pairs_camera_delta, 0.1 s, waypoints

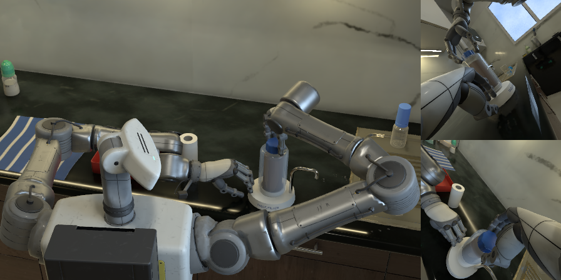R 181 10 1838, 0 82 57, -25 -55 79, 55, tips 13 16 134, 25 87 136, 6 87 136, -11 85 131. L 99 148 1928, 66 58 48, -75 56 34, 16, tips 16 -34 135, 25 -66 135, 6 -67 135, -11 -67 131. Base. Camera 1271, 0 -81 -58

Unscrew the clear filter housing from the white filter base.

R: position x=-1 y=-1 z=+1 rotation rx=+0.7 ry=+12.8 rz=+8.9 grip=+1 thumb thumb_x=+0 thumb_y=+0 thumb_z=+0 index index_x=+0 index_y=+0 index_z=+0 middle middle_x=+0 middle_y=+0 middle_z=+0 ring ring_x=+0 ring_y=+1 ring_z=+0 | L: position x=+0 y=+5 z=+5 rotation rx=-0.5 ry=-0.9 rz=+0.7 grip=-3 thumb thumb_x=+0 thumb_y=+0 thumb_z=+0 middle middle_x=+1 middle_y=+6 middle_z=-2 ring ring_x=+0 ring_y=+0 ring_z=+0 | base forward=+0 left=+0 turn_left=+0.0
